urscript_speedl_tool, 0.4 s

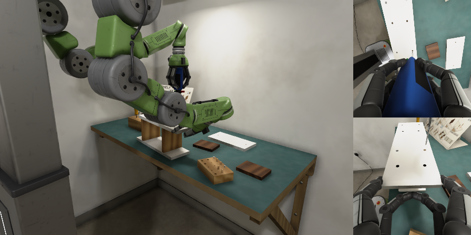R 48 358 995, -50 60 62, 78 0 63, 113, tips 19 -66 147, 18 63 147, -18 7 141, -18 -6 140. L 10 160 1105, 0 100 -2, 86 1 51, 17, tips 21 15 144, 18 -18 145, -18 -17 145, -18 17 145. Base. Camera 503, 0 28 96, 100 0 0

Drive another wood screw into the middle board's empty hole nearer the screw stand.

speedl(in_tool([0.000, 0.000, 0.000, 0.00, 0.00, 0.00]), a=5) # right
rq_move(50) # right
set_thumb([-0.001, -0.074, 0.003]) # right
set_index([0.000, 0.107, 0.019]) # right
set_middle([0.000, 0.100, 0.015]) # right
set_ring([0.000, -0.098, 0.017]) # right
speedl(in_tool([0.000, 0.000, 0.000, 0.00, 0.00, 0.00]), a=5) # left
rq_move(250) # left
set_thumb([0.000, 0.000, 0.000]) # left
set_index([0.000, 0.000, 0.000]) # left
set_middle([0.000, 0.000, 0.000]) # left
set_ring([0.000, 0.000, 0.000]) # left
set_base([0.000, 0.000, 0.000])
